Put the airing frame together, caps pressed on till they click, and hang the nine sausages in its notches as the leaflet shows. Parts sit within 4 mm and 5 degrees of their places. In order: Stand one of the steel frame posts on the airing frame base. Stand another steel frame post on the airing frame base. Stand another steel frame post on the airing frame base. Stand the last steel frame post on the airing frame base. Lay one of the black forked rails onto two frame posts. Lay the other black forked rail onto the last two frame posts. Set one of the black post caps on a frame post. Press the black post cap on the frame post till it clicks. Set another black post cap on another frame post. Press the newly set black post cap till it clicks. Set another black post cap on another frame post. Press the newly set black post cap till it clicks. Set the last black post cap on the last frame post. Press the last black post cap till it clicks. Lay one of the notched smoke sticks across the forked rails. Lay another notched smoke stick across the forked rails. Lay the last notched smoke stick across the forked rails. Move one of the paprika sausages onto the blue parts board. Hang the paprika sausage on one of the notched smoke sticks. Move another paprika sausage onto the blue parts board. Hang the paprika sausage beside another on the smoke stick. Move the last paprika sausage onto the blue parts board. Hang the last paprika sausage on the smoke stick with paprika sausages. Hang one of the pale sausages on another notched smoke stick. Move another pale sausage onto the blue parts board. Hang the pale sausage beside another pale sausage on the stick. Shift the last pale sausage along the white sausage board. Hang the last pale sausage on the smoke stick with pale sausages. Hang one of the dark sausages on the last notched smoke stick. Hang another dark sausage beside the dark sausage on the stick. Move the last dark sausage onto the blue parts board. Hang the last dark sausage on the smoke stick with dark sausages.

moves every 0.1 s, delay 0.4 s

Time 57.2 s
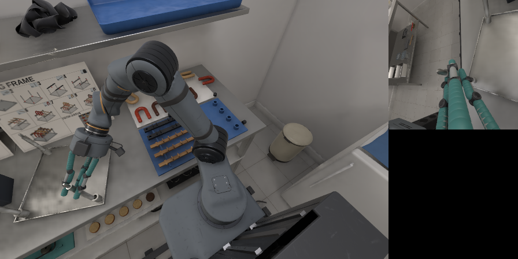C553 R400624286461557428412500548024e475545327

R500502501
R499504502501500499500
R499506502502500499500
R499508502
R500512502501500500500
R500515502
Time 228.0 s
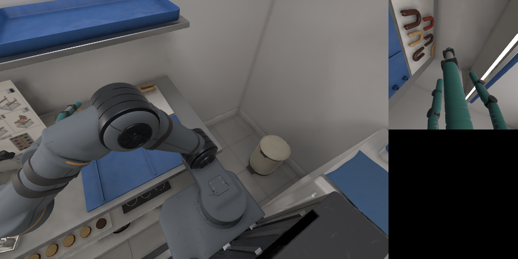C553 R409591332482532593413451500082e468546294

R486522515494501489500
R483528520491501487500
R479535524488501486500
R476540529486500485500
R474543534483498486500
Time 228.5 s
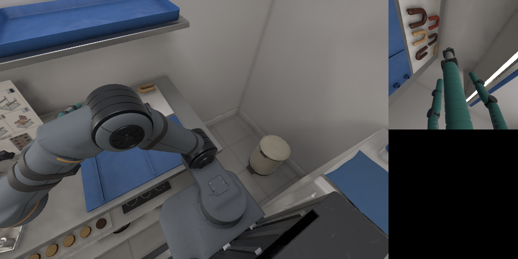C553 R406596335487538592408460503082e465547294

R472545539481496490500
R470546544481495494500
R468545549482494497500
R468541554483493501500
R470535559485492505500
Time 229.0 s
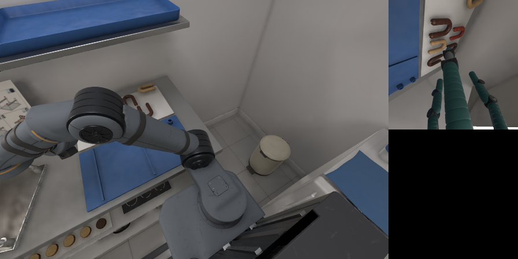C553 R392620353502564577401490510082e447556306

R474527563488492508500
R479521565492493510500
R483515566496494511500
R488509562498495512500
R494504555500496511500
